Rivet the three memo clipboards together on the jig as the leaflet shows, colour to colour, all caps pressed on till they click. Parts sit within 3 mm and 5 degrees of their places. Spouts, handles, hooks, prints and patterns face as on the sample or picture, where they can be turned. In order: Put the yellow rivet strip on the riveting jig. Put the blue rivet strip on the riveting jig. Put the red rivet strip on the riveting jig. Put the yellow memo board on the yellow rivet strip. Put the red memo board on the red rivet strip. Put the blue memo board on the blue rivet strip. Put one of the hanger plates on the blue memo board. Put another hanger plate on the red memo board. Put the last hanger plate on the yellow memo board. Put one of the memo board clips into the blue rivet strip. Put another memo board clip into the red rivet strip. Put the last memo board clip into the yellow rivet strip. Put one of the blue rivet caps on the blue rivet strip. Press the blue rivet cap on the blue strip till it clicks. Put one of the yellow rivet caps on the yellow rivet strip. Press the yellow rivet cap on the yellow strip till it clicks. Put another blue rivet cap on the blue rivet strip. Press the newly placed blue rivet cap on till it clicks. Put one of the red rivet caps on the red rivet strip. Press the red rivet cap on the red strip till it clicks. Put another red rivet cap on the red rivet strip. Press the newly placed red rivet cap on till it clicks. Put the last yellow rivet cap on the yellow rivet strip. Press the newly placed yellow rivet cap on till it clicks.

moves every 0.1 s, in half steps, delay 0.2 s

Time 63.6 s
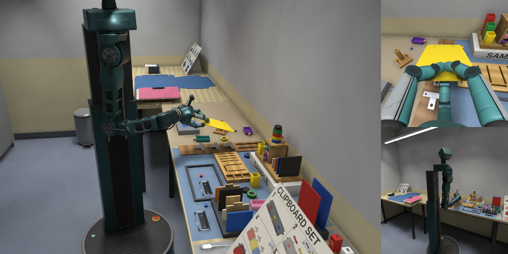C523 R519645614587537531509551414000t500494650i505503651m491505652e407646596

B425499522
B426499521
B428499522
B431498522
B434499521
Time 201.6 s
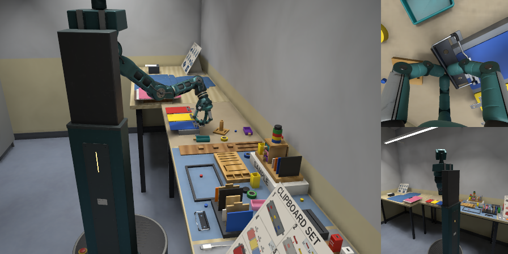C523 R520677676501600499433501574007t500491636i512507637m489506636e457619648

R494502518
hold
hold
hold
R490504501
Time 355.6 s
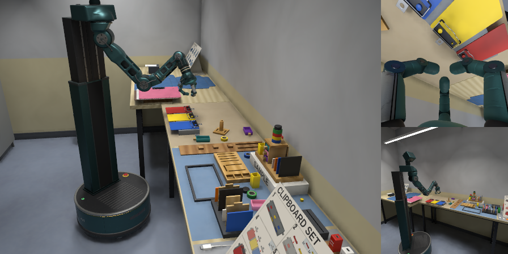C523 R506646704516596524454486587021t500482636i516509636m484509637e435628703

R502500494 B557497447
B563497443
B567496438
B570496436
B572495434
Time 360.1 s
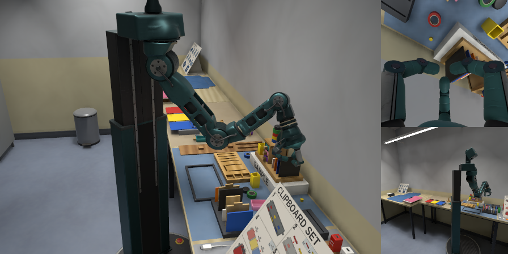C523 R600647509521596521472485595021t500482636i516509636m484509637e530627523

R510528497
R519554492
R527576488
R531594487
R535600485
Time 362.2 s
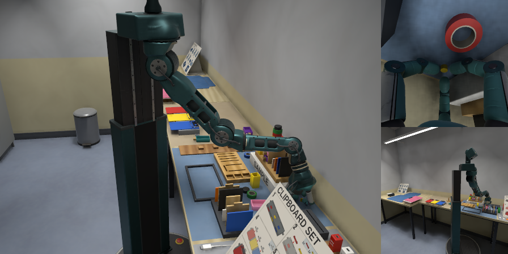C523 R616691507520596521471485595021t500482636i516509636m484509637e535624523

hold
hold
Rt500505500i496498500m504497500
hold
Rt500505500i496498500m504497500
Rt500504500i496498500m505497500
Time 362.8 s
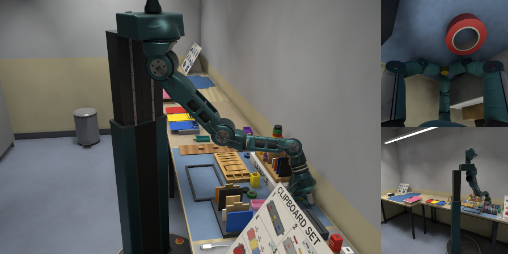C523 R616691507521596521471485595014t500485636i514508636m486508637e535623523

Rt500500499i499499499m501499499
Rt500502498i496498497m504498497
Rt500504497i493496495m507496494
hold
hold
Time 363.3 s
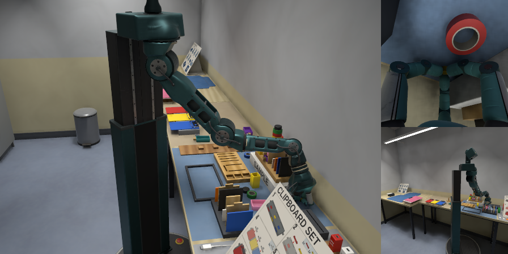C523 R616691507521596521471485595008t500488635i511506635m489506636e535623523

Rm507496495
hold
hold
R500494500
R500486500
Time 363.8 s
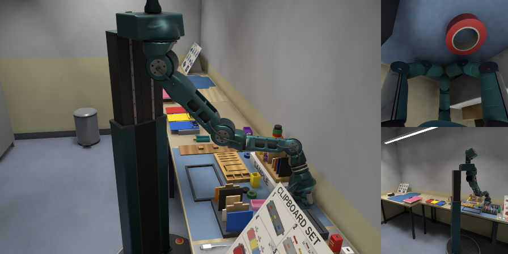C523 R616691507521596521471485595008t500488636i511506635m489506637e535623523

R496468500
R492450501
R484428501500500502500
R476412502
R469400505t500505497i493496496m508495494
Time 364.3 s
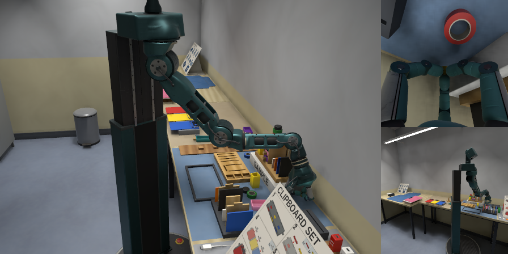C523 R614678507520596521471486595008t500488636i511506635m489506637e532625523

R465396507i492496495m509495493
R465402509t500506496m510494492
R467414507
R475436506500500500500
R484460503
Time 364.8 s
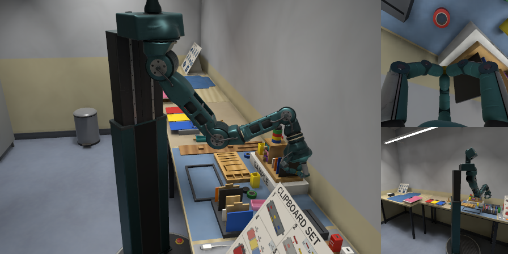C523 R605654509520596521471486595008t500488636i511506635m489506637e531627523

R492480501
Rt500503498i495498497m507496495
Ri495498497
Ri495498497
Ri495498497m507496494
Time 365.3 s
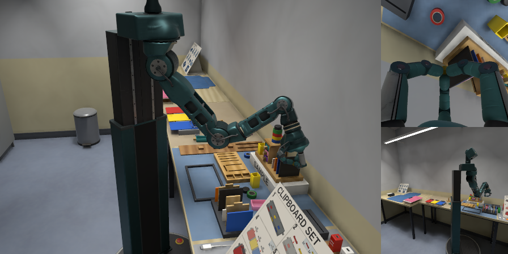C523 R604650510520596520472486595008t500488636i511506636m489506637e531627523

B495500498
B485500493
B473500488
R496496506 B462501484
B453501480
R496498504 B445501477
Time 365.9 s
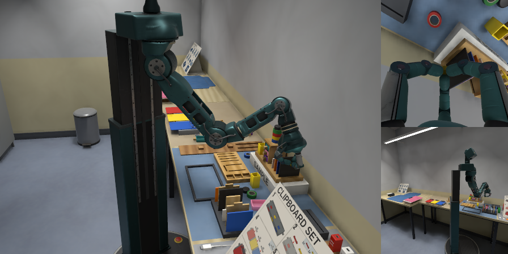C523 R597651512521596520475485596008t500488636i511506636m489506637e524627529

B439501475
R500500500 B434502471
B431502469
B430502469
B431502470
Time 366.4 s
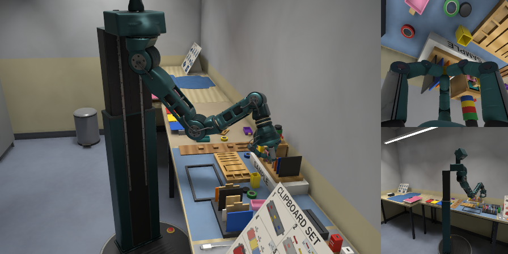C523 R576651523523596518483486598008t500488636i511506636m489506637e503627549

B433502470
B438502473
B444501476
B452501479
B461501483
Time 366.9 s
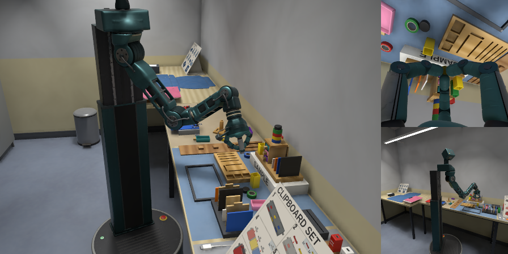C523 R552650540525596515494486599008t500488636i511506636m489506637e483627572

R502502498 B472501487
Ri495498498 B482500493
Ri495498498 B492500498
Ri495498498 B493500504
Ri495498497 B485500512
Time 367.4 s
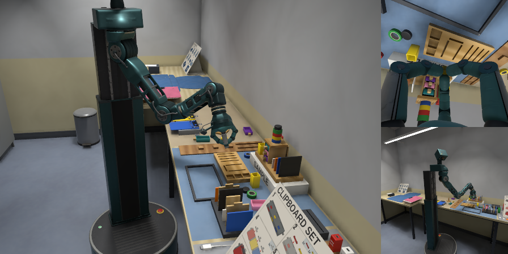C523 R542650549525596514498486599008t500488636i511506636m489506637e476627582

Rt500504497i494498496 B473500523
R498494511i494498496 B462499534
Ri494498496 B453498543
Ri494498496m506496496 B444498549
R498500502 B438497553
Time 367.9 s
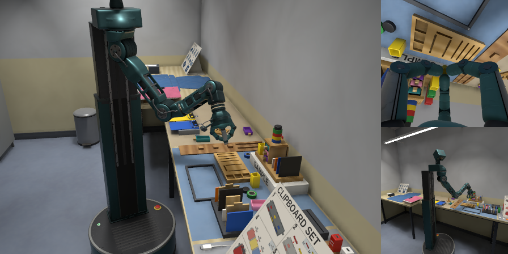C523 R542651569524596516491485599008t500488636i511506636m490506636e473627601

B434496558
R498498502 B431496561
B430496560
B431496559
B433496558
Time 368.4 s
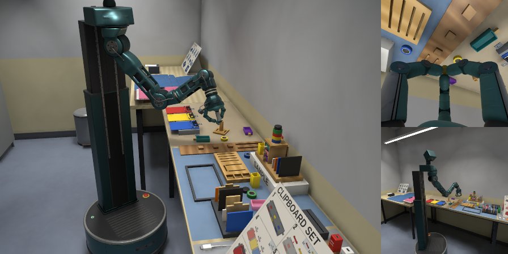C523 R533651630520596521470486594008t500488636i511506636m490506636e459627642

B437496553
B443497548
B452498540
R502502494 B461498532
R502502492502500501500 B470498525
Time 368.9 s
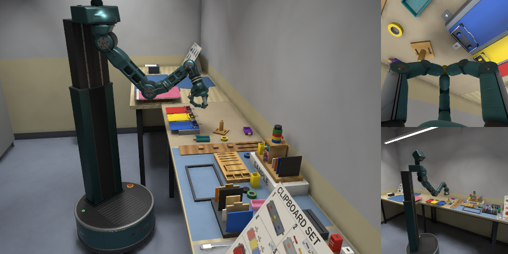C523 R515650676516596524454486587008t500488636i511506636m490506636e440627677

B481499515
R504502495
Ri494497495m505497496
hold
hold
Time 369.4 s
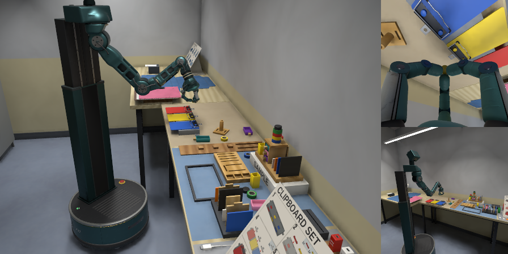C523 R507650691515596525448486584008t500488636i511506636m490506636e433627686

hold
hold
hold
hold
hold
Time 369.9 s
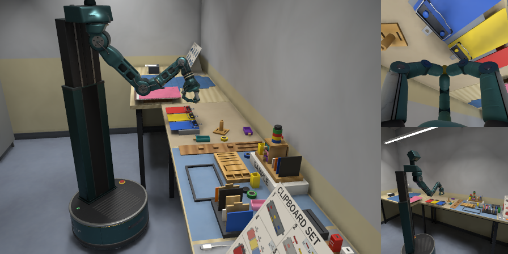C523 R507650691514596525448485584008t500488636i511506636m490506636e434627686

R498510510
R494520523500502500500
R489540543
R488556557500504500500
R485570571500506500500t500505496m505497497
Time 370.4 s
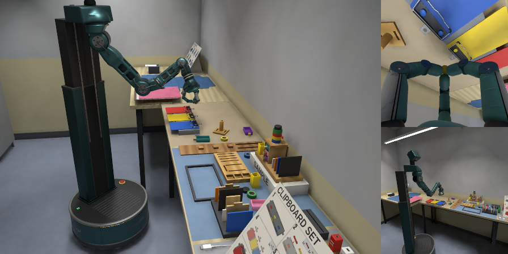C523 R507655696515596525449485585008t500488636i511506636m490506636e431628688

R485574577
R483572577500504500500
R486564569500504500500
R489548549501504498500
R493530531
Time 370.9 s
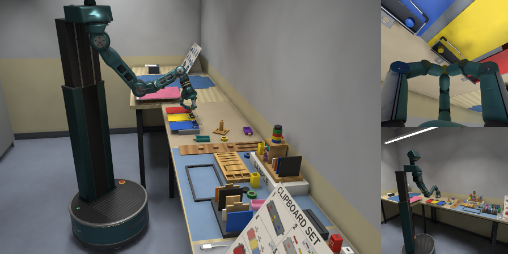C523 R503671713515596525452485587008t500488636i511506636m490506636e425632695

R497514514
hold
hold
hold
hold
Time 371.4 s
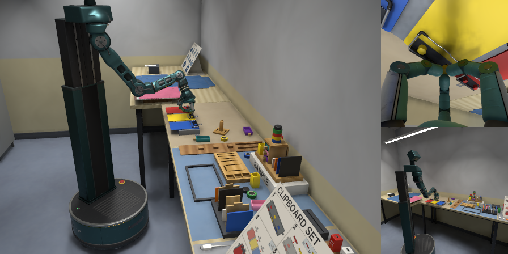C523 R502677719516595525453485587008t500488636i511506636m490506636e423632697

R504504512
R509510522
R508512520
R502510507m504497498
R499508502
R498508499
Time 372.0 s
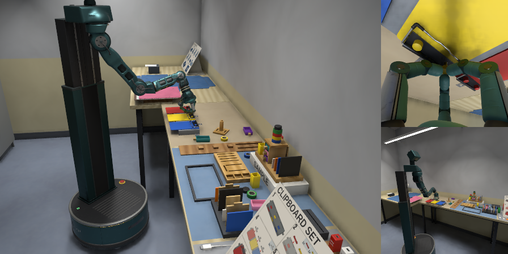C523 R503679722516596525453485587008t500488636i511506636m490506637e425631699

R498506499
R500506500
hold
R500502500
hold
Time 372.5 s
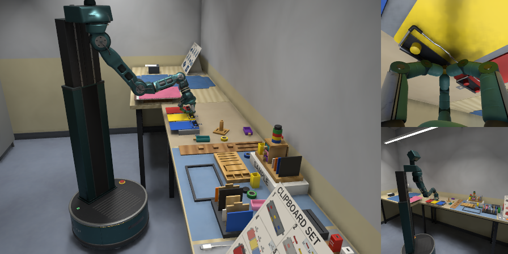C523 R503681722516595525453485587008t500488636i511506636m490506637e424631698

hold
Rt500503498i497499498m502498498
R500498500t500501500i499500500m501500500
Rt500499500i501500500m499501500
Rt500498500i502501500m498501500
Rt500497500i503502500m497502500
Rt500495500i504502500m495503500
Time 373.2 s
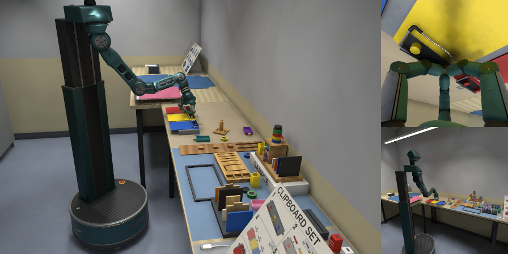C523 R503681722516595525453485587009t500487636i511507636m489506637e424631698

Ri503502501m496502500
hold
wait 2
R500498500
R498496499
R498492499
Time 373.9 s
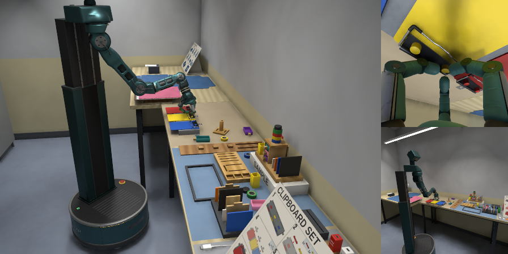C523 R503681722516595525453485587019t500482636i515509636m484509637e424631698

R498490499
R498490499
hold
R501498498
hold
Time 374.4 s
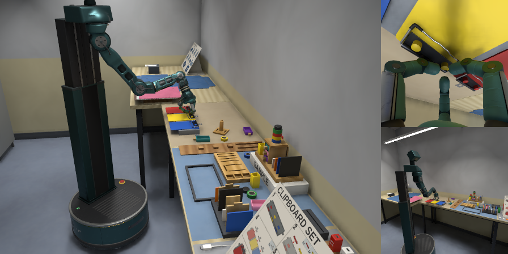C523 R503679722516595525453485587019t500482636i515509636m484509637e424631698

hold
hold
Rt500503500i498499500m503498499
R499502502t500505500i496498500m505497499
Ri496498500m505497500
R500504500t500504500i496497500m504498500
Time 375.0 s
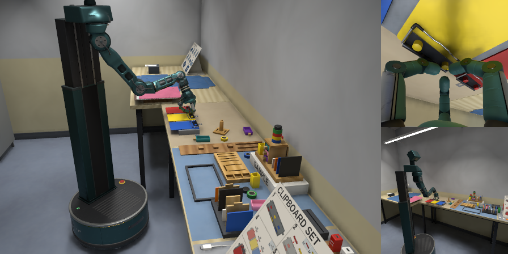C523 R503679722516595525453485587014t500485636i514508637m487508636e424631698

R501506498t500504500i496497500m504498500
R498508499t500504501i496497500m504497500
R498512499t500504501i496497500m504498500
R498516499t500504500i495497500m504497500
R496522499t500502498i497498498m503498498
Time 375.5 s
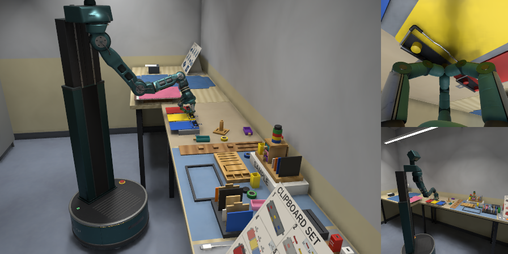C523 R503680722516595525453485587001t500491637i508504637m492504637e424631698

R494532500t500509493i488493490m512493489
R492542499t500516487i480489481m520488480
R491548501499500504500t500518486i478487478m523487477
R492546504
Rm523487479
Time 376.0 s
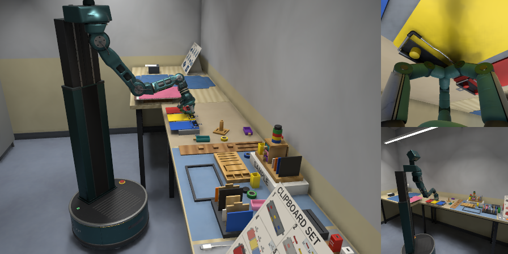C523 R502682721519595525453486587000t500493634i506504634m493504634e423632698

Rt500499503i500500503m500500503
Rt500502503i498499503m503499503
R493544502t500494503i505503503m496503503
R495534502t500489503i510506503m489506503
R497520503t500483504i514508503m482510503
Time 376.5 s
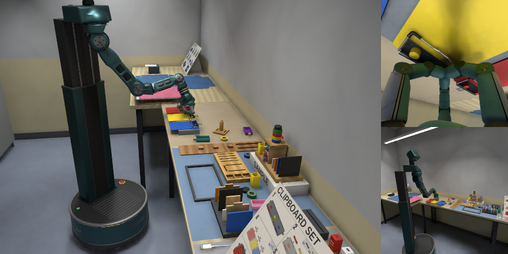C523 R502682721519595525453486587000t500493634i506504633m493504634e423632698

R499494504501502504500t500481503i518511505m476514505
R501468503503506499500t500478502i518510503m473515506
R499456496505514493500t500482500m486508502
R491458490509520488500t500494499i505503500m499500500
R481474487510526484500t500502500m506497500
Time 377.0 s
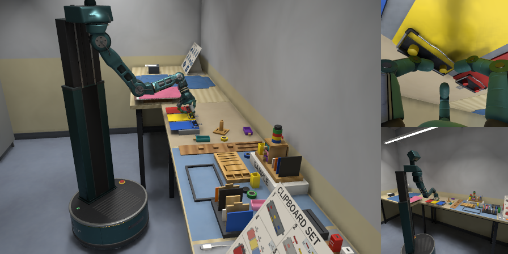C523 R502678721520595525458485589053t500465637i527515636m466519637e422633698

R479484486511530483500t500505500i499500500m506496500
R479490488512530483500
R481492489513530481500
R481494487513532481500
R479492486513532481500
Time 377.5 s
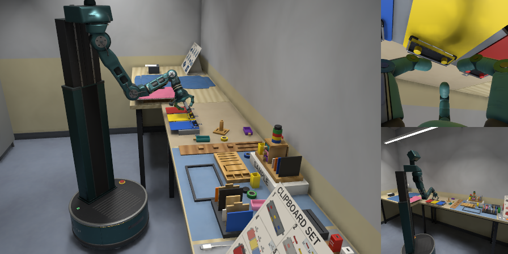C523 R497673718544586527481480596047t500468637i527516636m473516636e412639694

R479492488513532481500
R479492488511532481500
R481492489511532483500
R481492489511532483500
R483492489512528483500
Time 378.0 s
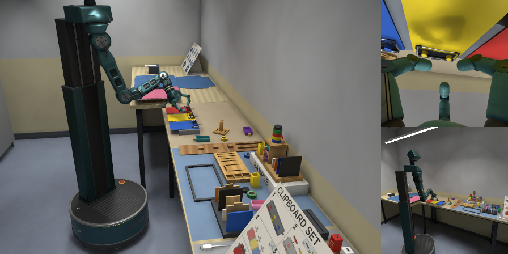C523 R492670714564574520505470595047t500468637i527516636m473516636e402643692

R484494490510524484500
R488496491508518490500
R493498495505512493500
hold
R500500500
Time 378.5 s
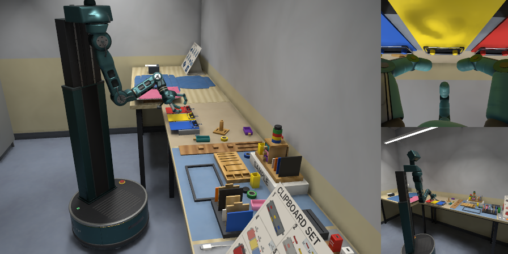C523 R490668712574566513518463591047t500468637i527516636m473516636e396644690

hold
hold
R494490498501500496500
R488476498501500492500
R476458496503500486500
R468442495503500480500
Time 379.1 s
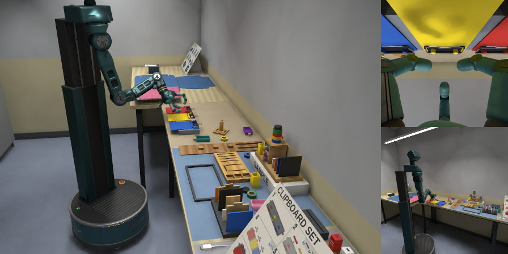C523 R489667712575565513517462591047t500468637i527516636m473516636e394645689

R463434495504500476500
R466434494504500476500
R474450495503500480500
R484468496502500488500
R492484499500500494500
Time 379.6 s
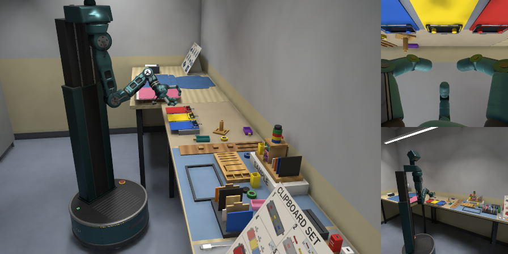C523 R481650710586548515509456589047t500468637i527516636m473516636e385646684

hold
hold
hold
hold
hold
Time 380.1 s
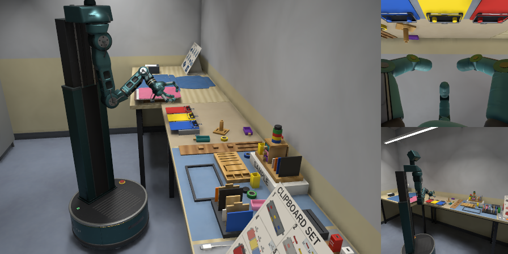C523 R480648710588546515508456589047t500468637i527516636m473516636e384646684

hold
hold
hold
hold
hold
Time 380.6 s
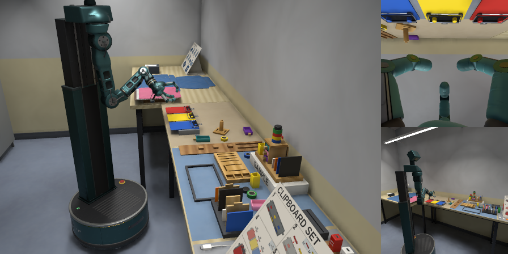C523 R480648710588546515508456589047t500468637i527516636m473516636e384646684

done
